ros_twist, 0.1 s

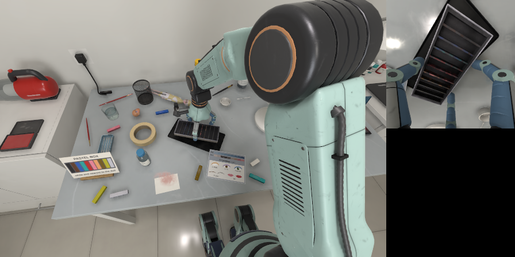R 458 100 40, -1 -1 -100, 91 -41 -1, 100, tips 0 -64 146, 46 27 147, -48 29 146. Base. Head -10 56. Camera 53 197 635, 55 -10 -83, -17 -98 0

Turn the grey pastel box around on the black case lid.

twist: {linear: {x: -0.012, y: 0.009, z: 0.017}, angular: {x: -0.01, y: -0.05, z: 1.34}}
gripper: {position: 0.097}
thumb: {thumb_x: 0.000, thumb_y: 0.000, thumb_z: 0.000}
index: {index_x: 0.000, index_y: 0.000, index_z: 0.000}
middle: {middle_x: 0.000, middle_y: 0.000, middle_z: 0.000}
cmd_vel: {linear: {x: 0.000, y: 0.000}, angular: {z: 0.00}}
head: {pan: 0.00, tilt: 0.00}
